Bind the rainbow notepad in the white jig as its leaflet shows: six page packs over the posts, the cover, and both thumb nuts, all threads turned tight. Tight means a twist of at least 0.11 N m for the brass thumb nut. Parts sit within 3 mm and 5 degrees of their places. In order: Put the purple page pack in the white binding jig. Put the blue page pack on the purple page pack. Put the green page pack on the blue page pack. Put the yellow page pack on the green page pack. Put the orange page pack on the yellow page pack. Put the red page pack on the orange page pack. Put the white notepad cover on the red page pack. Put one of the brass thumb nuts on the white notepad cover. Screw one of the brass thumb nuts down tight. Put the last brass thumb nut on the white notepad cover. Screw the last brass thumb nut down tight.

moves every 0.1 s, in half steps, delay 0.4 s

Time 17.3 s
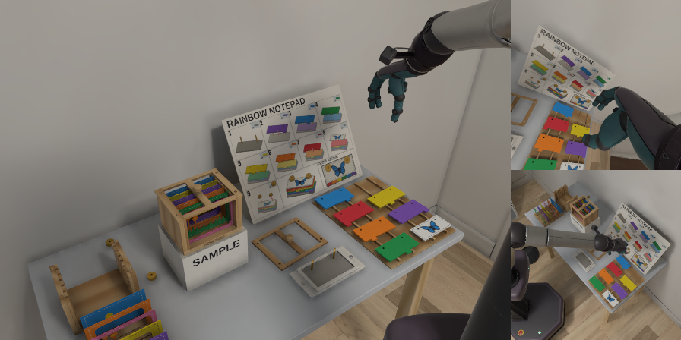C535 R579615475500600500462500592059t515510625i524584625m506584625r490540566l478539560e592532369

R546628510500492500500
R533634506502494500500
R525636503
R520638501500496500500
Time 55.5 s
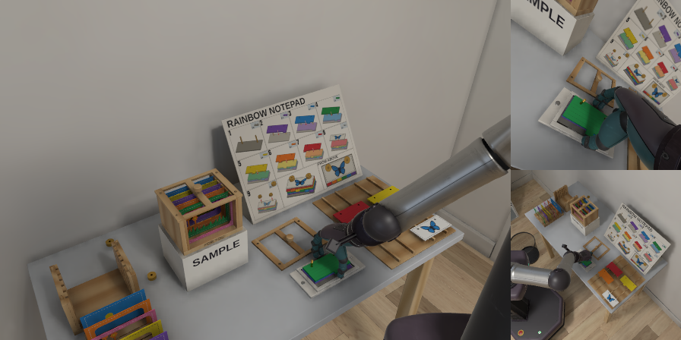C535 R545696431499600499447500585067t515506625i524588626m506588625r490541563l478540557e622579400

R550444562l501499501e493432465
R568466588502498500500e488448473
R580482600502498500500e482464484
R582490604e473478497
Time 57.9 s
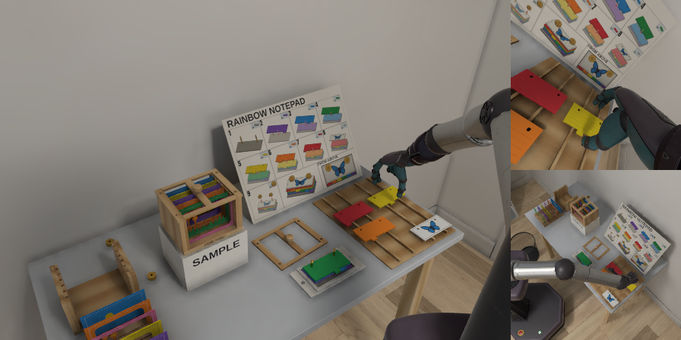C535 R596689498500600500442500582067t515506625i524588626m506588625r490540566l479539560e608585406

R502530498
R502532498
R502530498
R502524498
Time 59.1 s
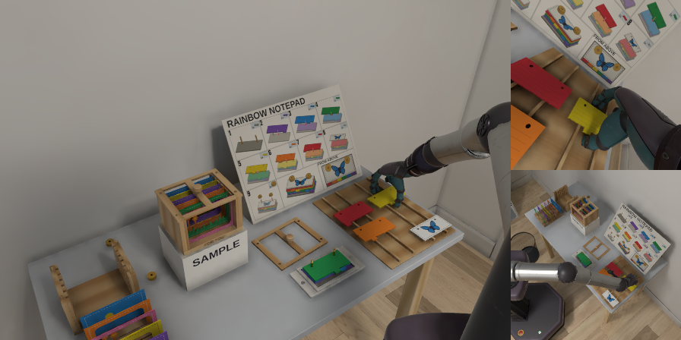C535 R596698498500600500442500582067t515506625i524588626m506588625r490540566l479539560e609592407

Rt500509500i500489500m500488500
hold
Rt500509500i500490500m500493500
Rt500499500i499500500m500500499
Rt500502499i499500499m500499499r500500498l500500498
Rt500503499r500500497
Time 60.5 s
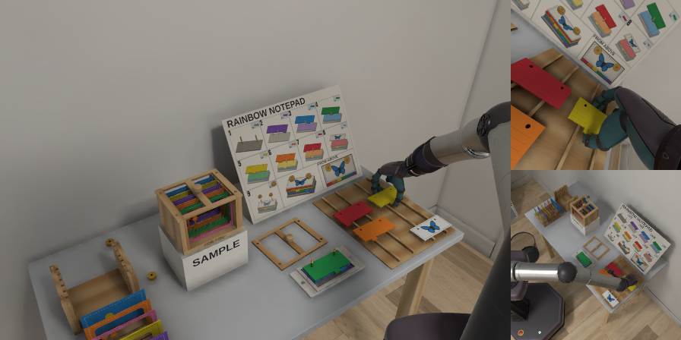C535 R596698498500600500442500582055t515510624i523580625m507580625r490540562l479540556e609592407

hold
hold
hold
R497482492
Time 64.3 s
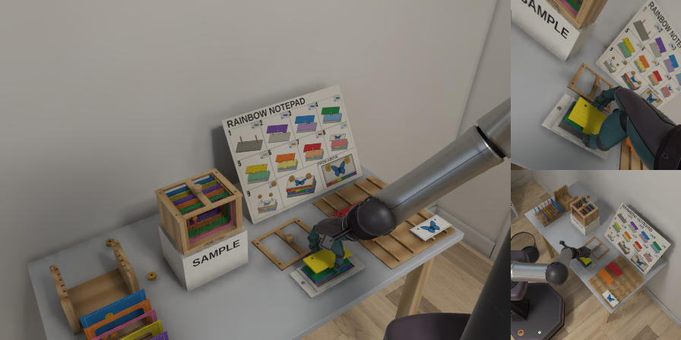C535 R542690430503600502445500584055t515510624i524580625m507580625r490541561l478540555e617573399

R501502506
R496502503
R494502499
R497502494
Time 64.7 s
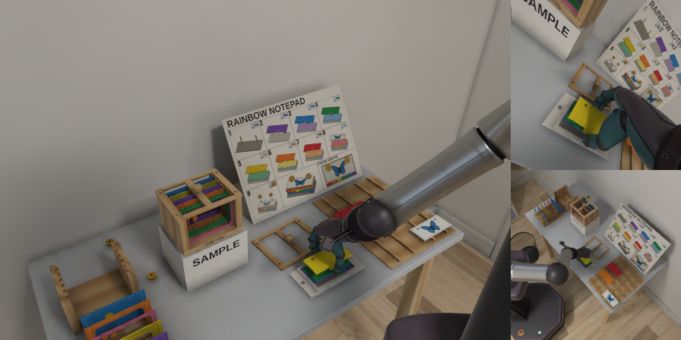C535 R542691430502600502445500584055t515510624i524580625m507580625r490541561l478540555e617573399

R501500496
hold
R504498497
hold
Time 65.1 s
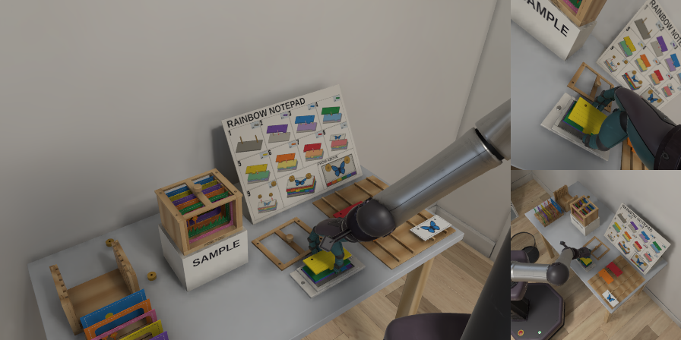C535 R542692430502600502445500584055t515510624i524580625m507579625r490541561l478540555e617574400

hold
R501500496
hold
R502502500
R503502504
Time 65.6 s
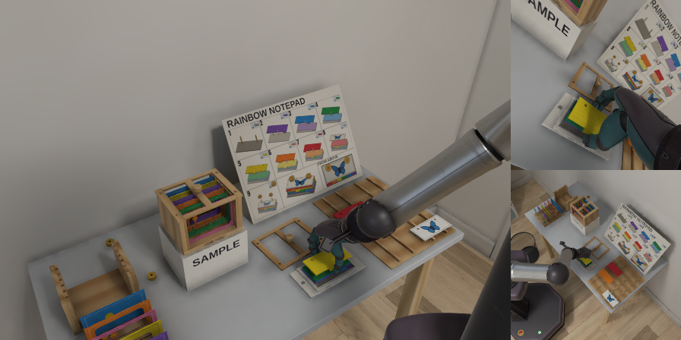C535 R542692430502600502445500584055t515510624i524580625m507580625r490541561l478540555e617574400

R502504500
R499504492
R499502494
R500502500
R502504502
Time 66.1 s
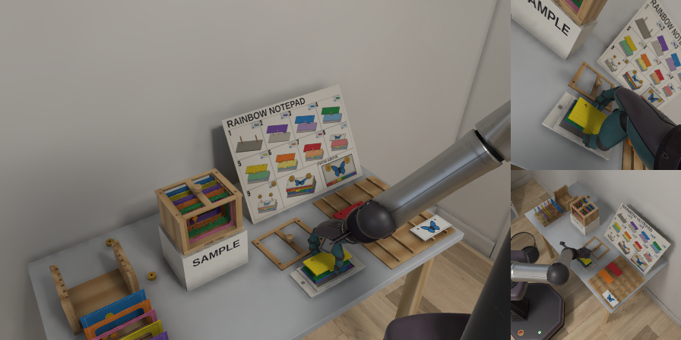C535 R542692430502600502445500584055t515510624i524580625m507580625r490541561l478540555e617575400

R502506500
R501508496
R501510496i501498500m499496499e509520505
R502510498e509520505
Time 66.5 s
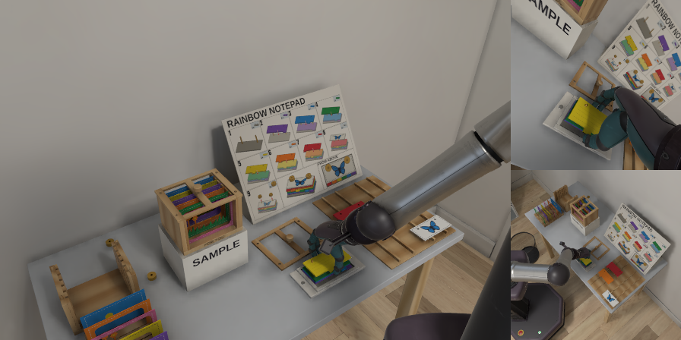C535 R542693430503600502445500584055t515510624i524580625m507580625r490541561l478540555e617575400

R502508500e506516503
Re502508502
hold
hold
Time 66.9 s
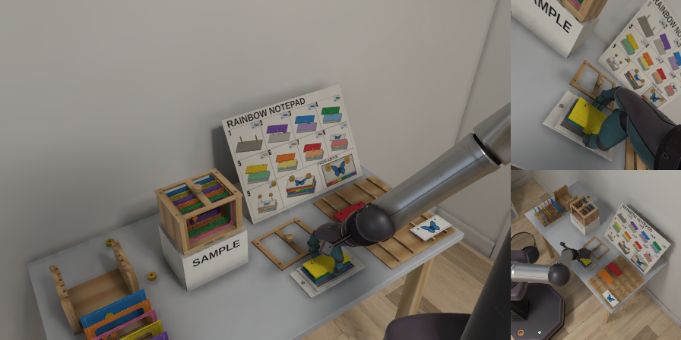C535 R542695430502600502445500584055t515510624i524580625m506579625r490541561l478540555e618578401

Rt500503500m500498500
Rt500501500i500499500m500499500
Rt500499500i500501500m500501500
Rt500497500i500504500m500503500
Rt500495500i500506500m500505500
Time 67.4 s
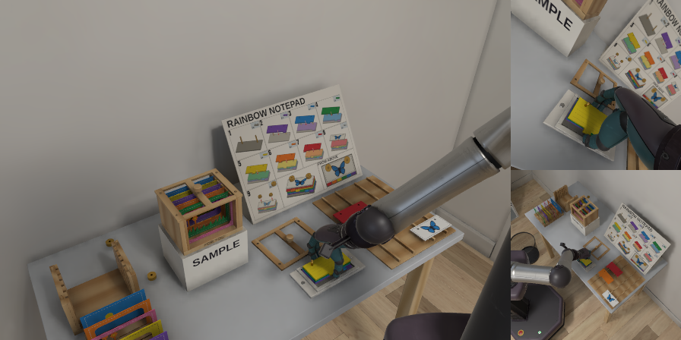C535 R542696430503600502445500584055t515509624i524579625m506579625r490541561l478540555e618579401

Ri500507500m500507500r500500502l500500502
Rt500499500l500499503
Ri499503500
R500496498i499501500r500500502l501499502
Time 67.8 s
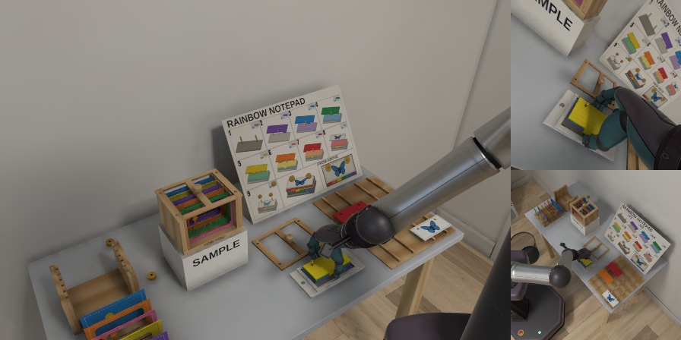C535 R542696430503600502445500584058t515508624i525581625m506581625r490541561l478540555e618579401

R500480498
R502460500r500500502
R511440507500502502500
R527430519r500499501
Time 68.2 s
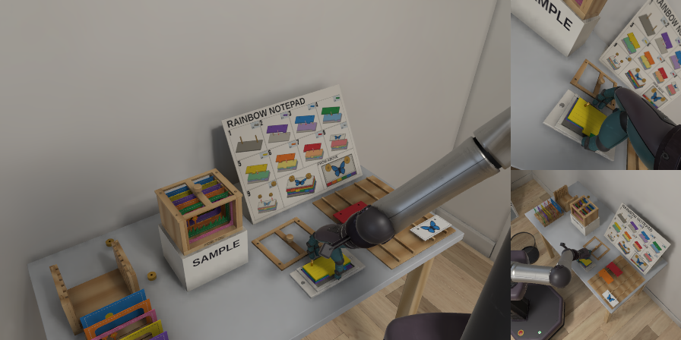C535 R542696430503600502445500584068t515505624i524588625m506587625r490541563l478539558e618579401

R554440545
R580458568498502500500
R598478586
R605488591498502502500
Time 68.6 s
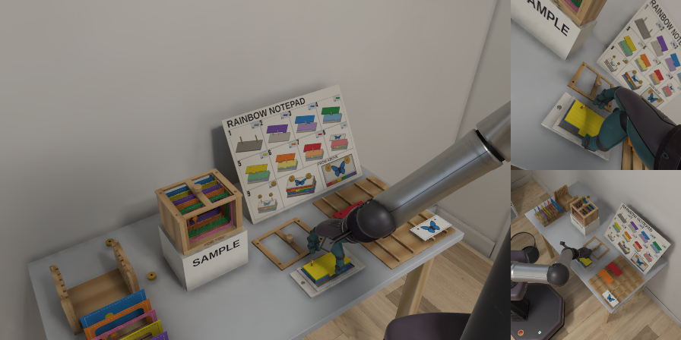C535 R543690430502600502445500584067t515505624i524588625m506587625r490541565l479539559e618573399

R605496593498502502500
R603502591498504502500
R594508583
R580514570500502502500
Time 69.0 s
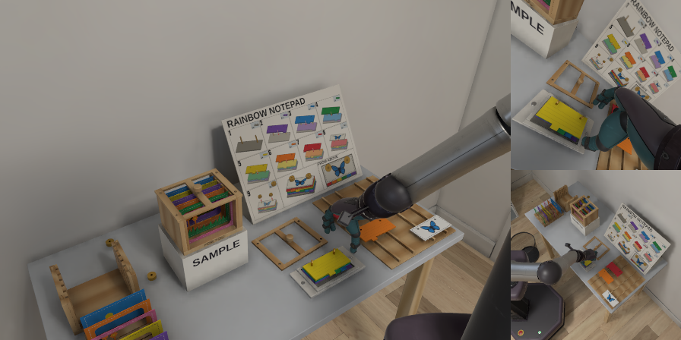C535 R556682443502600501447500585067t515505624i524588625m506587625r490540566l479539559e620561392

R563522552
R545528536
R529528520
R515526510
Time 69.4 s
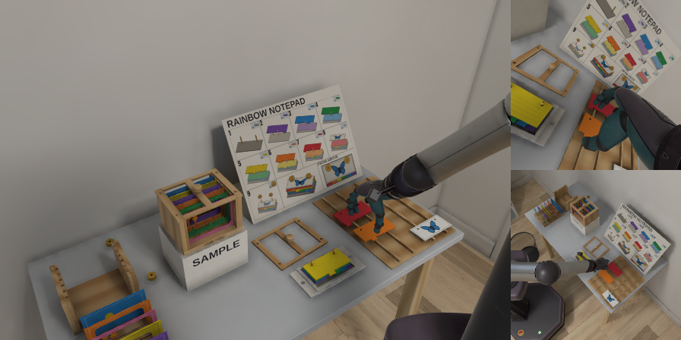C535 R573683458501600500448501585067t515505624i524588625m506587625r490540566l479539559e620561392

R506516503500502500500
hold
hold
hold
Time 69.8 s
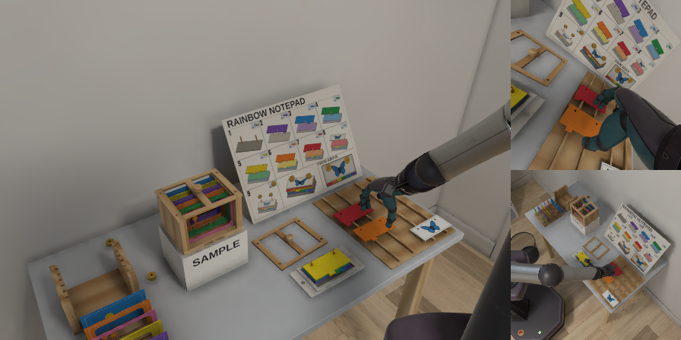C535 R580688465500600500448500585067t515505624i524588625m506587625r490540566l479539559e622567394

R500510498t500504500i500496500m500497500
R498520498t501510500i500495500m500495499
R500530498t500504500i500497500m500497500
R500532498t501512499i500493500m500494499r500500499l500500499
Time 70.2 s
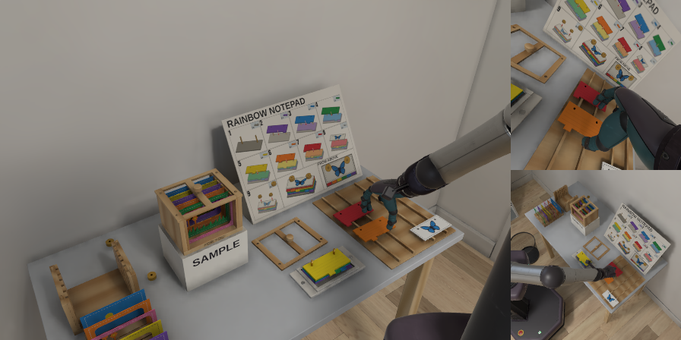C535 R581689465500600500449500586067t515505624i524588625m506587625r490540566l479539559e622568395

R502530498t500498500i501500500m500501501r500500501l500500501
R500526498i500501500l500500501
R500518498
R500512498
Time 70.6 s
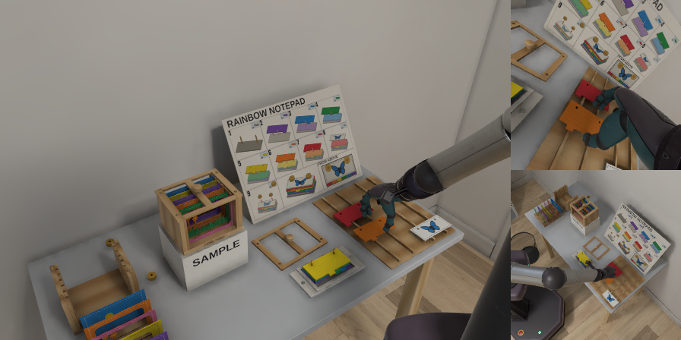C535 R581693465500600500449500586057t515512624i524584625m506583625r490540566l479539559e623570396

R502506498
hold
hold
hold
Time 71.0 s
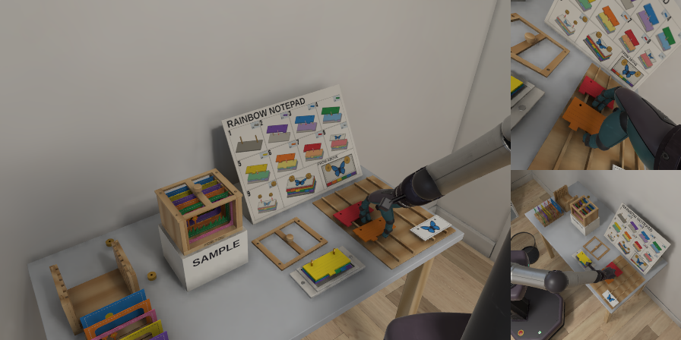C535 R580697465500600500449500586058t515511624i524583625m506584626r491540566l479539560e625575397

Rt500505500i500495500m500495500
hold
Rt500505500i500495500m500495500
Rt500504500i500495500m500494500
Rt500499500i500499500m500499500
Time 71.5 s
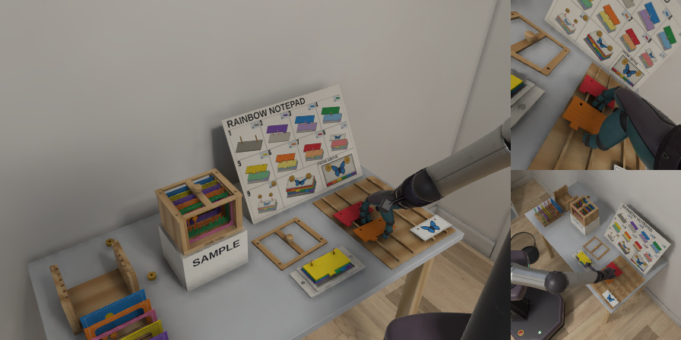C535 R581698465500600500449500586057t515511624i524583625m506583626r490540566l479539560e626576397

Rt500504500i500499500m500498499r500500498l500500499
Rm500500499r500500497l500500497
R500496498t500506499i500498500m500498499
R500492498m500497500r500500497l500500497
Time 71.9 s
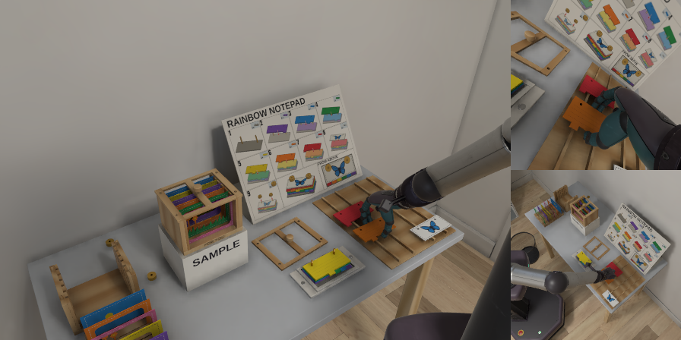C535 R581698465500600500449500586048t515515625i524577625m506578626r490540566l479539560e626576397

R500482498i500497500l500501498
R500472498t500504500r499501498
R500464498
R502460500
R502470498
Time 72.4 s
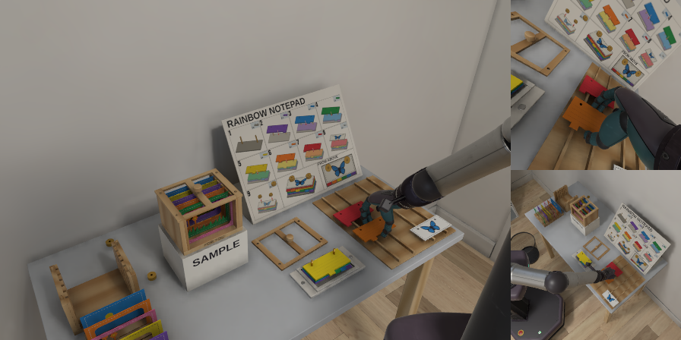C535 R581698465500600500449500586047t515516624i524578626m506578625r491540563l479539557e625576397

hold
hold
R500498500
hold
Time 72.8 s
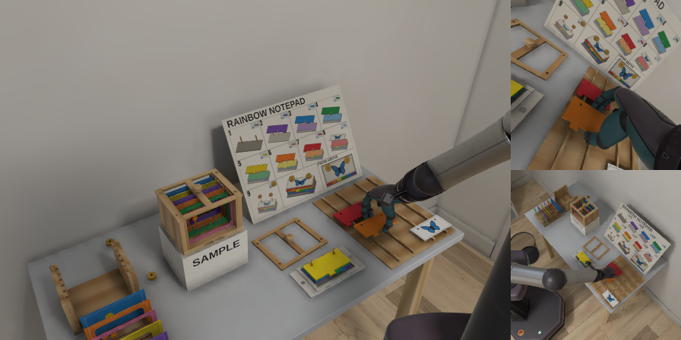C535 R581693465500600500449500586047t515515625i524577626m506577626r490541561l478540556e624571396

hold
R497484494
R490468487
R474458473
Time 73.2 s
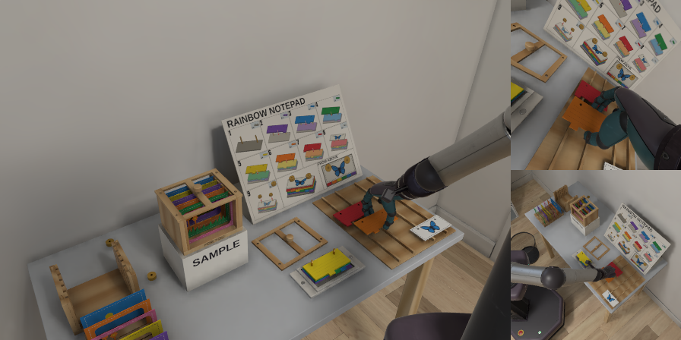C535 R581691465500600500449500586047t515515625i524577626m506577626r490541561l478540556e623569395

R456458457
R436466440
R422476430500498502500e506482485
R415486422e513498492
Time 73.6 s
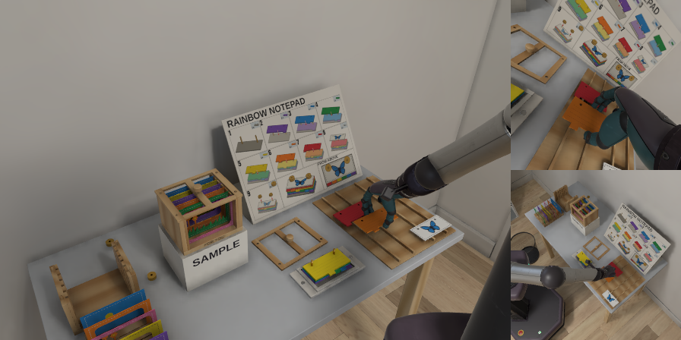C535 R580688464500600500449500586047t515515625i524577626m506577626r490541561l478540556e621565394

R415494418e514510500
R412500417e505516507
R415504418498498502500e500522514
R422508426e494528519
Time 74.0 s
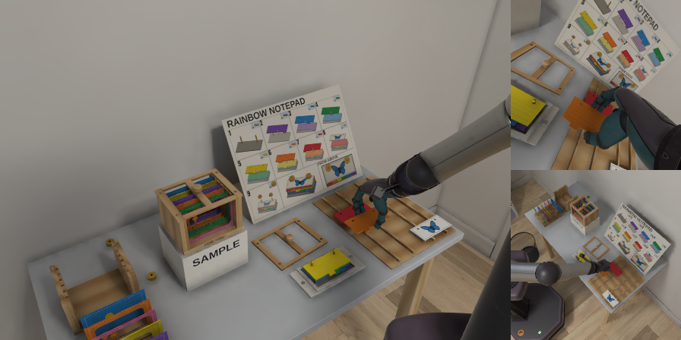C535 R570683456500600500449500586047t515515625i524577626m506577626r490541561l478540556e621561391

R433514436t501505499r500500499l501500499
R449520452
R463524465
R479524479
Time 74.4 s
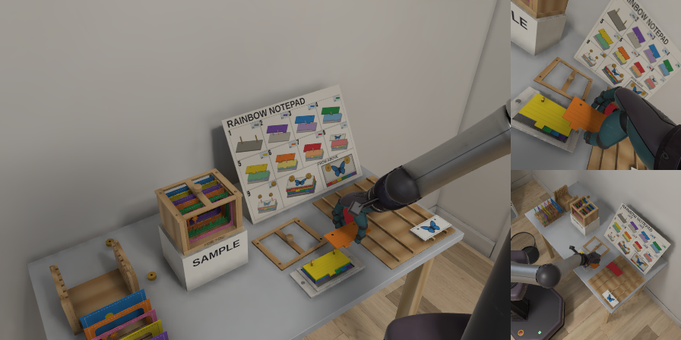C535 R555682442499600500448500585047t515515625i524577626m506577626r490541561l478540556e622563392

R490522487
R497514494
hold
hold
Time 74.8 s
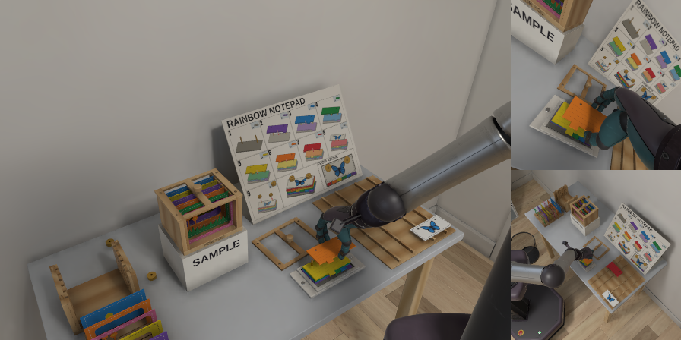C535 R545686433498600499448500585047t516515624i524577626m506577626r490541561l479540555e621570397

hold
R502502500500498500500
R502506500500498502500
R502508498
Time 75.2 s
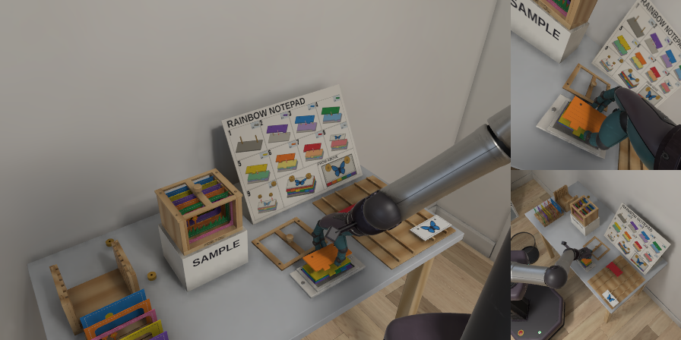C535 R544689432498600499447500585047t516515624i524577626m506577626r490541560l479540555e621573398

R502508498
R501506496
R501504496
R503502496
R506502499
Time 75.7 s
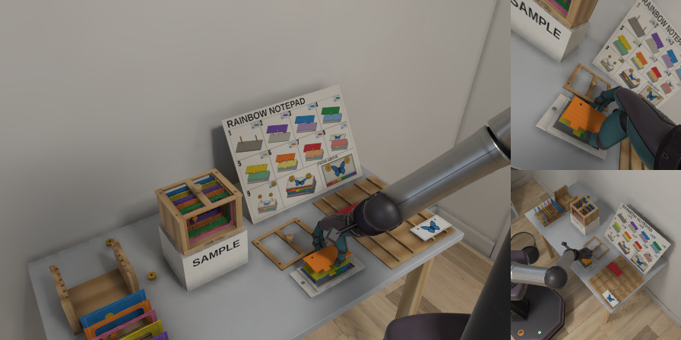C535 R544690432498600499447500585047t516515624i524577626m506577626r490541560l479540555e622574398

R504502501
R501502504
R496500503
R494500499
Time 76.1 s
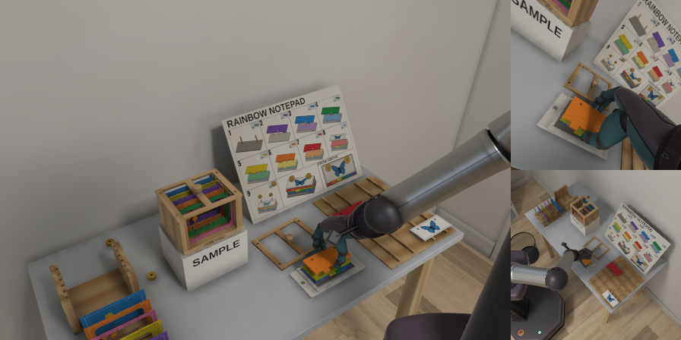C535 R544691432498600499447499585047t516516624i524577626m506577626r490541560l479540555e622575398

R497500496
R501500496
R503500496
hold
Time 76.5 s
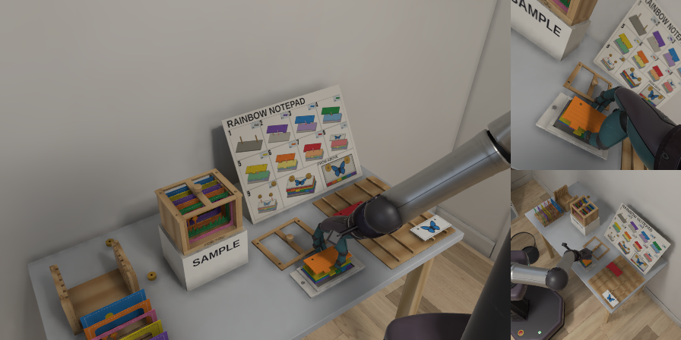C535 R544691432498600499447499585047t516515624i524577626m506577626r490541560l479540555e622575398

hold
hold
R502500498
R501502496
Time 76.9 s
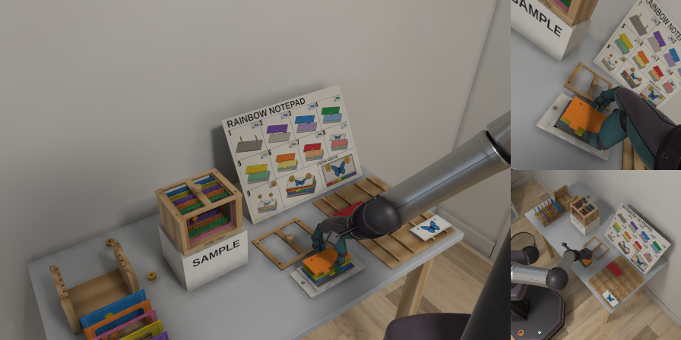C535 R544692432498600499447499585047t516515624i524577626m506577626r490541560l479540555e622576399

R502502500
R503502504
R502502500
R499502494e504508501
R499502494e504508501
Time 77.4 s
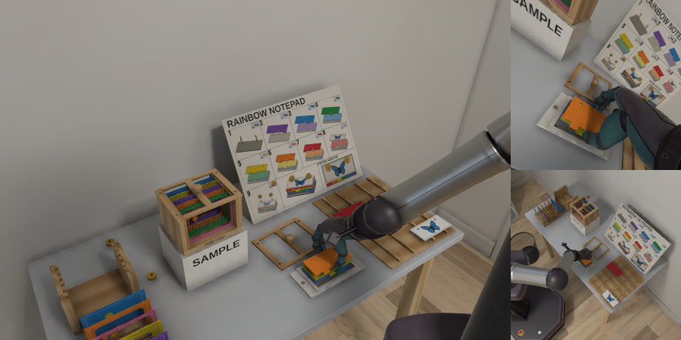C535 R544692432498600499447499585047t516515624i524577626m506577626r490541560l479540555e622576399

R500502500e502506502
R502504502e500506502
R502506500e500506502
R502506498e500506502
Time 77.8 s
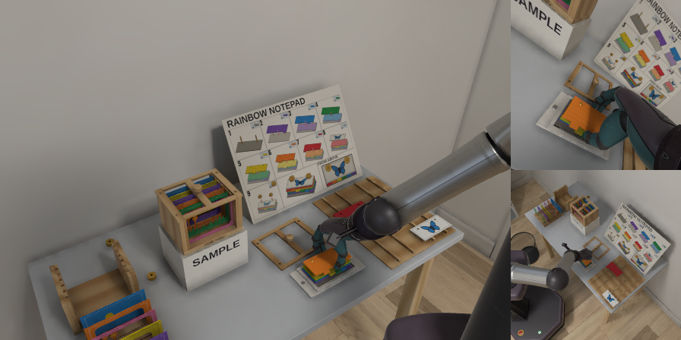C535 R544693432498600499447500585047t516515624i524577626m506577626r490541560l479540555e622577399

Re500506502
hold
R502500498
hold
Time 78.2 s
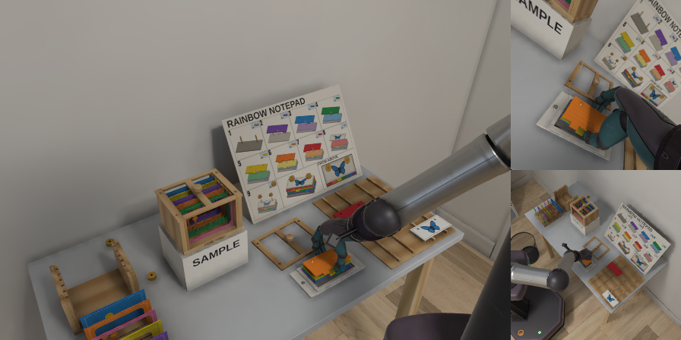C535 R544694432498600499447499585047t516515624i524577626m506577626r490541560l479540555e623578399

hold
hold
Rt500502500i500499500m500499500
Rt500499500i500499500m500499500
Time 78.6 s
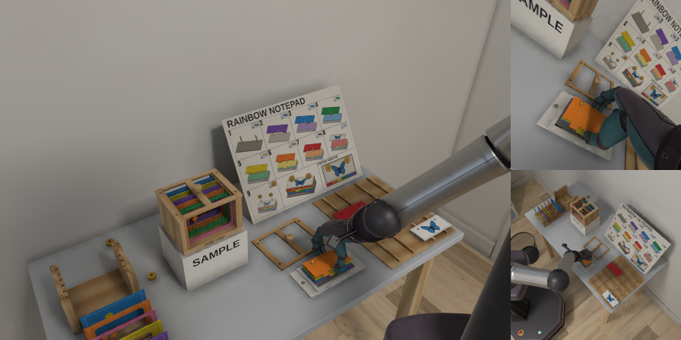C535 R544694432498600499447499585047t516515624i524577626m506577626r490541560l479540555e623579399

Rt500498500i500502500m500502500
Rt500496500i500505500m500505500
Rt500494500i500507500m500507500r500500501l500500501
Rt500496500r500500502l500500502
Rm500502499r500499503l500500503
Rr500499503l500500502
R500490498i500499500r500500502l500500502
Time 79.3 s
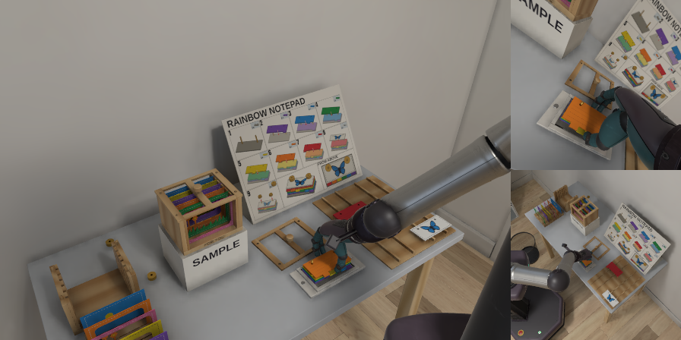C535 R544694432498600499447499585053t515512624i524581626m506581626r490541561l479540555e623579399

R500474498r500500502
R503456506
R510442517l501499501e487434476
R523442539500498500500r500500501e484430472
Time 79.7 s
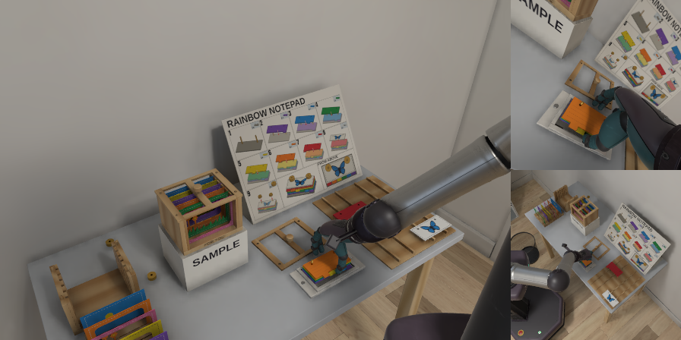C535 R544694432498600499447499585060t515509624i524585626m506584625r490540564l478540557e623579399

R537454568500498498500e477438477
R548472592e468452486
R552484604500498498500e455464496
R556492606e444474503
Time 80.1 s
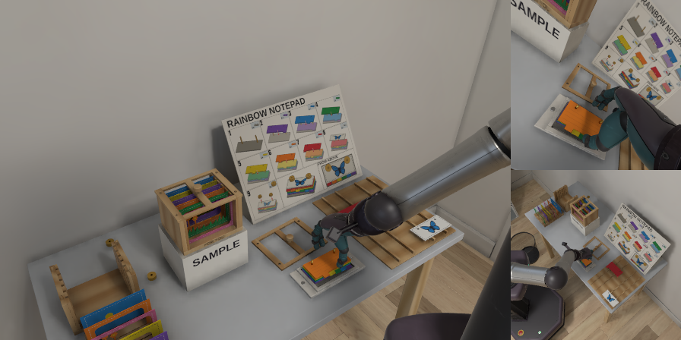C535 R545688433498600499447499585060t515509624i524584626m506584625r490540565l478540559e622572397

R556494606502498500500
R556496608504498499500
R556500608
R551506600502498498500
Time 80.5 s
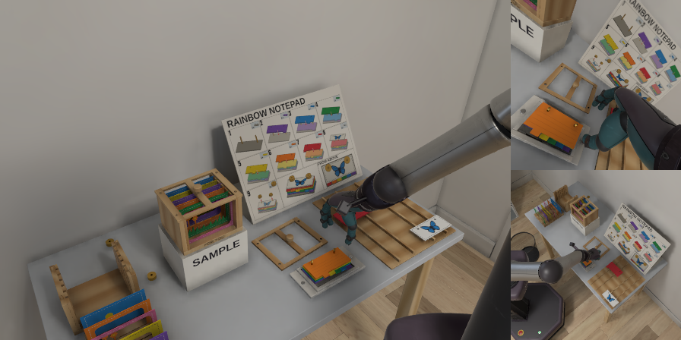C535 R552683447499600499446500584060t515509624i524584626m506584625r490540566l479539559e617563394

R546514587
R537520570502498498500
R529526551
R521526534
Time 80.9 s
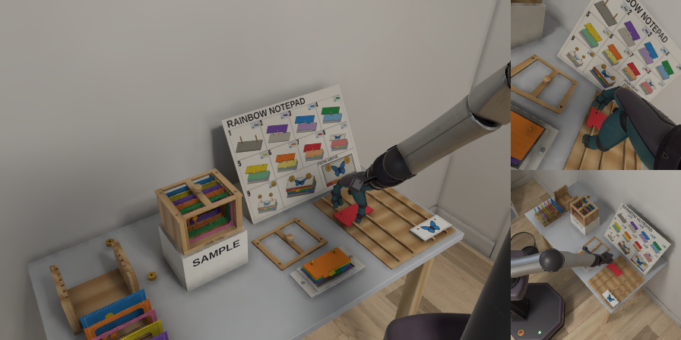C535 R561682466499600500445500583060t515509624i524584626m506584625r490540566l479539559e605561396

R512524517
R507518507
hold
hold
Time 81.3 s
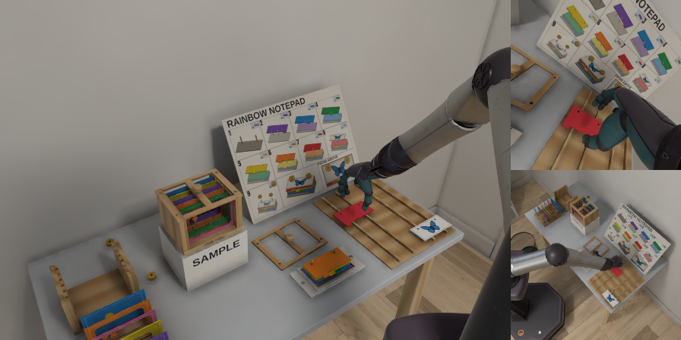C535 R568686479500600500444500583060t515509624i524584626m506584625r490540566l479539559e597567401

hold
hold
R501510496
R501520496
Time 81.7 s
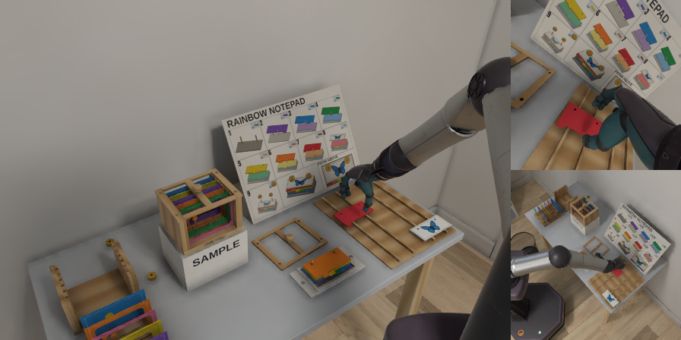C535 R569689482500600500444500583060t515509624i524584626m506584625r490540566l479539559e598571403

R502530498
R502530500
R502530498
R502524498
R501520496
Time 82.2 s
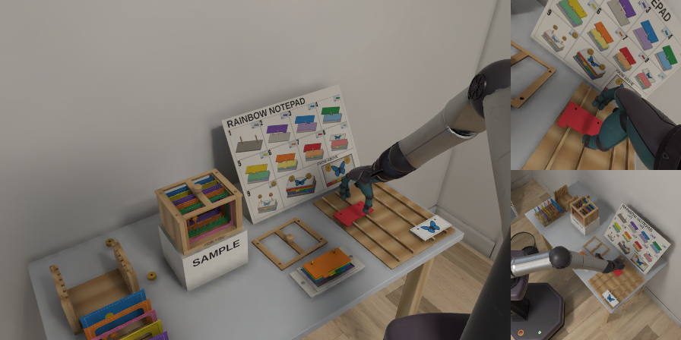C535 R569692482500600500444500583060t515509624i524584626m506584625r490540566l479539559e599574404

R500512498
hold
hold
hold
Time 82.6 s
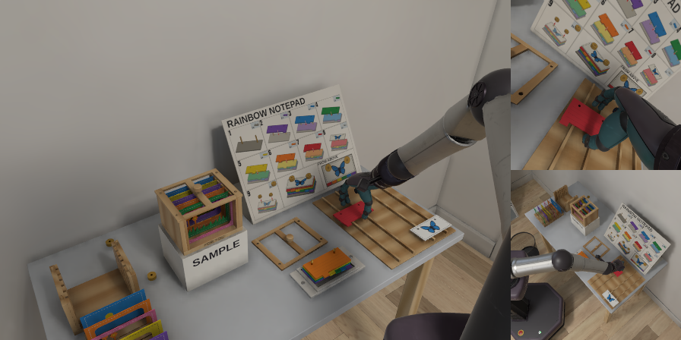C535 R570697482500600500444500583060t515509624i524584626m506584625r490540566l479539559e601578405

Rt500506500i500496499m500495500
hold
Rt500506500i500495500m500495500
Rt500504500i500495500m500495500
Rt499500500i500499500m500499500
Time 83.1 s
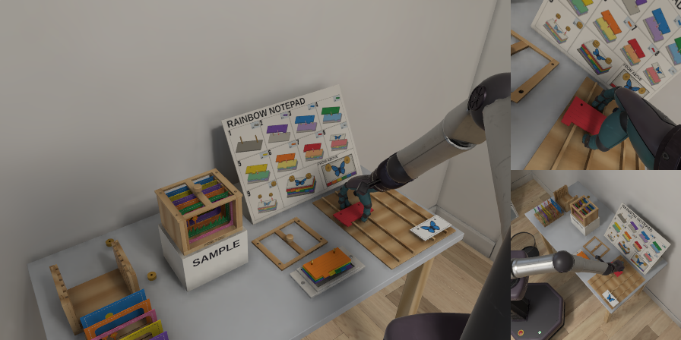C535 R569698482500600500444500583060t515509624i524584626m506584625r490540566l479539559e601578405

Rt500504500i500499500m500499500r500501499l500500499
Rr500500497l500500498
R502496498t500505500i500498500l500500497
R502492498m500498500r500500497
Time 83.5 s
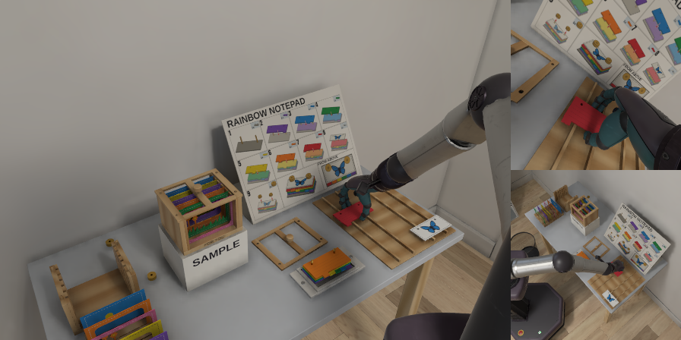C535 R569698482500600500444500583048t516515624i524578625m506578625r490540566l479539559e601578405

R502482498i499497500m500497500l500501498
R502472498r500501498
R502462498
R502460498
